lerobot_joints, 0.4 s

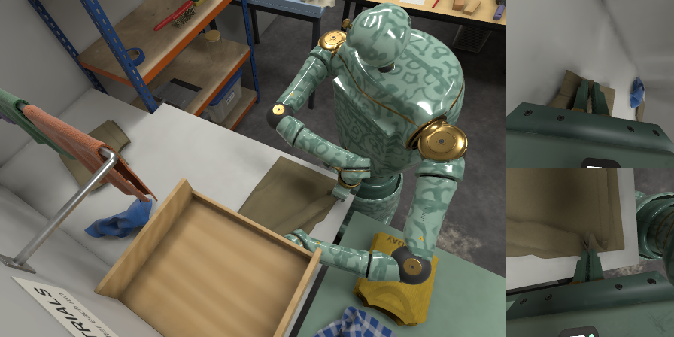R joints 93 -18 -99 98 118 -115 33, 297 122 36, 7 -13 -99, -85 -53 1, 3. L joints 74 42 -77 90 39 -48 128, 701 204 37, 79 -19 -59, 38 -60 70, 9. Torso joints 227. Base. Camera 667 456 999, -14 -52 -85, -89 44 -12
{"right_j1.pos": 93.3, "right_j2.pos": -17.5, "right_j3.pos": -99.1, "right_j4.pos": 98.2, "right_j5.pos": 117.7, "right_j6.pos": -115.1, "right_j7.pos": 33.3, "right_grip.pos": 3, "left_j1.pos": 73.9, "left_j2.pos": 42.4, "left_j3.pos": -77.3, "left_j4.pos": 90.1, "left_j5.pos": 39.3, "left_j6.pos": -48.5, "left_j7.pos": 128.0, "left_grip.pos": 8, "t1.pos": 226.5, "forward.pos": 0.0, "left.pos": 0.0, "turn_left.pos": 0.0}

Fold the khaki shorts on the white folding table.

{"right_j1.pos": 94.3, "right_j2.pos": -15.6, "right_j3.pos": -97.9, "right_j4.pos": 100.1, "right_j5.pos": 118.6, "right_j6.pos": -115.0, "right_j7.pos": 32.9, "right_grip.pos": 2, "left_j1.pos": 74.5, "left_j2.pos": 41.8, "left_j3.pos": -77.4, "left_j4.pos": 90.1, "left_j5.pos": 39.7, "left_j6.pos": -49.9, "left_j7.pos": 127.8, "left_grip.pos": 7, "t1.pos": 226.6, "forward.pos": 0.2, "left.pos": 0.1, "turn_left.pos": 0.0}
